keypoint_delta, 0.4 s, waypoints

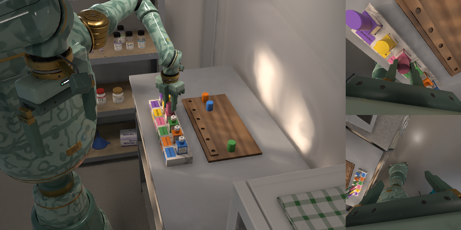R -188 379 476, 0 100 0, -54 0 -84, 110. L -11 775 1128, 0 100 -1, 73 -1 -68, 29. Base. Camera 879, 0 59 81, 100 0 0

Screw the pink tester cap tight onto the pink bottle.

R500500500 L500503501460499490539500509 B500500500
